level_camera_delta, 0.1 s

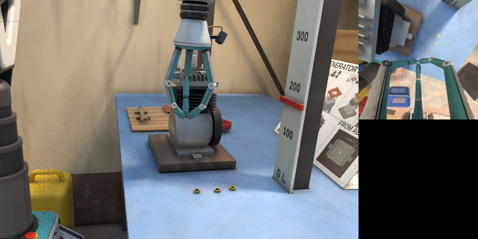R 25 198 712, -2 100 -2, 6 -2 -100, 8, tips 0 -11 199, 10 5 198, -8 5 199. Camera 1121, 1 29 96, 100 -5 0

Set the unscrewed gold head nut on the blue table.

R492565465499563498492t500509497i486494494m514491494
